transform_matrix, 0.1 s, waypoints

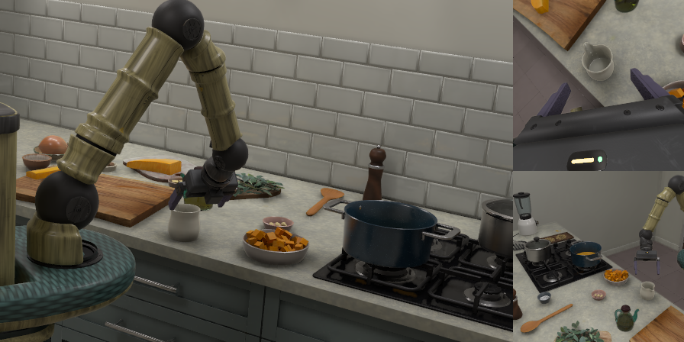R 454 185 1011, 10 70 -71, 99 -14 0, 110. Camera -531 -1431 1595, 56 79 -25, 83 -56 9
matrix: 0.102 0.990 0.099 0.454 0.700 -0.142 0.700 0.185 0.707 -0.002 -0.708 1.011; gripper: 0.110

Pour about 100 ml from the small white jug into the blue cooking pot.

matrix: 0.102 0.990 0.097 0.442 0.701 -0.141 0.699 0.168 0.706 -0.004 -0.708 1.068
